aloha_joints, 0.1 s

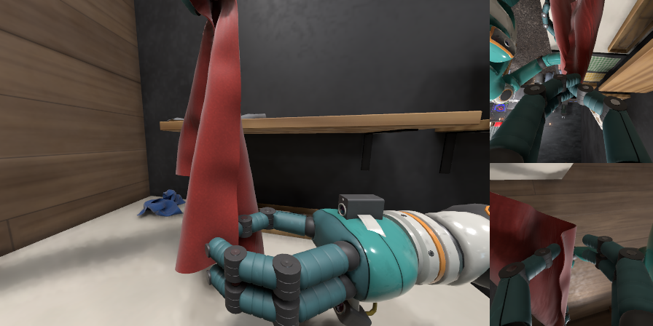R joints 34 27 -31 107 114 -59 -156, 330 74 177, -24 97 -1, -97 -24 0, 29, tips 0 -24 145, 12 23 146, -12 22 146. L joints 89 76 -35 107 131 -84 -114, 377 125 432, 2 -67 -74, 100 2 0, 0, tips 0 4 144, 12 4 143, -12 -3 146. Torso joints 478. Base. Head 15 8. Camera 198 24 273, 96 26 -14, 26 -97 0
[1.561, 1.318, -0.606, 1.866, 2.286, -1.460, -1.985, 0.00, 0.000, 0.004, 0.144, 0.012, 0.004, 0.143, -0.012, -0.003, 0.146, 0.587, 0.466, -0.534, 1.873, 1.989, -1.029, -2.720, 0.23, 0.000, -0.024, 0.145, 0.012, 0.023, 0.146, -0.012, 0.022, 0.146, 0.478, 0.000, 0.000, 0.000, 0.260, 0.138]

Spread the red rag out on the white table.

[1.560, 1.318, -0.606, 1.866, 2.286, -1.460, -1.986, 0.00, 0.000, -0.017, 0.131, 0.012, 0.016, 0.136, -0.012, 0.017, 0.136, 0.591, 0.464, -0.533, 1.867, 1.990, -1.031, -2.721, 0.17, 0.000, -0.020, 0.145, 0.012, 0.018, 0.146, -0.012, 0.017, 0.146, 0.478, 0.000, 0.000, 0.000, 0.261, 0.139]
